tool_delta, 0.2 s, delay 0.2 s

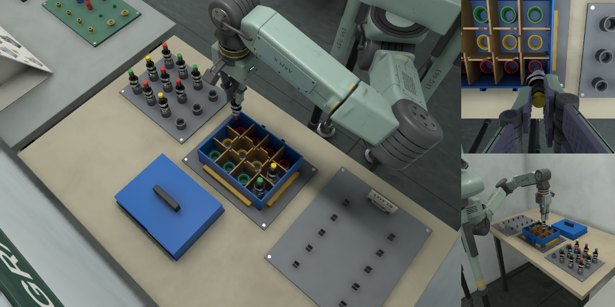R -4 696 528, 0 100 0, -74 0 68, 11. Base. Camera 890, -2 88 47, 100 2 0

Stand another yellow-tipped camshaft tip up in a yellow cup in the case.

R533412507501500500489 B500500500
